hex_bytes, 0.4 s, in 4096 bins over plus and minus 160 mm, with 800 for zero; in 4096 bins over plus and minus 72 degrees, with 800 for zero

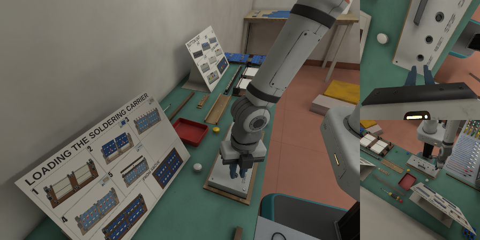R 141 495 365, -1 100 0, 100 1 6, 18. Base. Camera 1370, -4 61 79, 100 6 0

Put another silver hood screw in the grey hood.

BFF6AB80380D7FC63FD56800800800
